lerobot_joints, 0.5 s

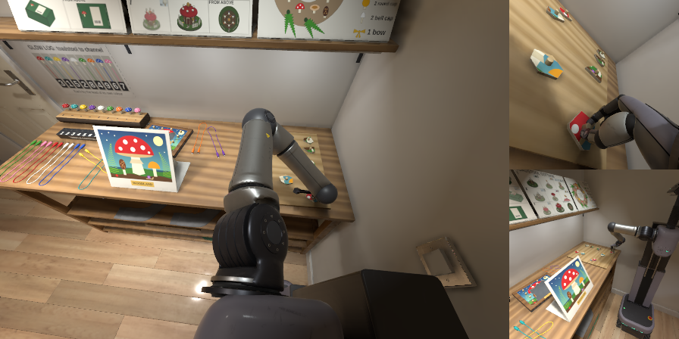R joints 135 82 -96 119 148 -64 -118, -165 -459 41, 0 0 -100, -36 -93 0, 2, tips 13 29 105, 13 49 106, 6 37 58, -8 34 52. Torso joints 837. Base. Head -85 52. Camera 55 -78 682, 5 -61 -79, -100 -9 0
{"j1.pos": 135.2, "j2.pos": 81.7, "j3.pos": -95.6, "j4.pos": 119.2, "j5.pos": 147.6, "j6.pos": -64.5, "j7.pos": -117.7, "grip.pos": 2, "thumb_x.pos": 12.6, "thumb_y.pos": 28.7, "thumb_z.pos": 104.7, "index_x.pos": 13.2, "index_y.pos": 48.7, "index_z.pos": 105.8, "middle_x.pos": 5.6, "middle_y.pos": 37.2, "middle_z.pos": 57.9, "ring_x.pos": -8.0, "ring_y.pos": 34.1, "ring_z.pos": 51.7, "t1.pos": 836.6, "forward.pos": 0.0, "left.pos": 0.0, "turn_left.pos": 0.0, "pan.pos": -85.0, "tilt.pos": 52.1}

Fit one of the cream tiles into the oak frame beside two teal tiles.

{"j1.pos": 139.3, "j2.pos": 69.5, "j3.pos": -98.2, "j4.pos": 111.2, "j5.pos": 141.3, "j6.pos": -35.1, "j7.pos": -91.2, "grip.pos": 0, "thumb_x.pos": 13.7, "thumb_y.pos": 37.2, "thumb_z.pos": 102.0, "index_x.pos": 14.3, "index_y.pos": 40.5, "index_z.pos": 103.0, "middle_x.pos": 5.6, "middle_y.pos": 37.2, "middle_z.pos": 55.2, "ring_x.pos": -8.0, "ring_y.pos": 34.1, "ring_z.pos": 49.3, "t1.pos": 837.1, "forward.pos": -0.1, "left.pos": 0.0, "turn_left.pos": 0.0, "pan.pos": -85.0, "tilt.pos": 52.1}
